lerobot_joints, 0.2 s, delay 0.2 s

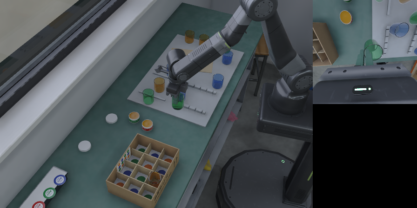R joints -26 41 88 -1 52 36, 534 160 984, 0 -1 -100, -17 -99 1, 5. Torso joints 535. Base. Camera 310 1194 2066, 20 -66 -72, -96 -28 -1
{"j1.pos": -26.3, "j2.pos": 41.3, "j3.pos": 87.6, "j4.pos": -0.7, "j5.pos": 51.6, "j6.pos": 36.4, "grip.pos": 4, "t1.pos": 535.2, "forward.pos": 0.0, "left.pos": 0.0, "turn_left.pos": 0.0}

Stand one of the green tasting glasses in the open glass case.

{"j1.pos": -33.2, "j2.pos": 48.3, "j3.pos": 73.4, "j4.pos": -0.4, "j5.pos": 58.5, "j6.pos": 43.0, "grip.pos": 0, "t1.pos": 535.2, "forward.pos": 0.1, "left.pos": 0.1, "turn_left.pos": 0.0}
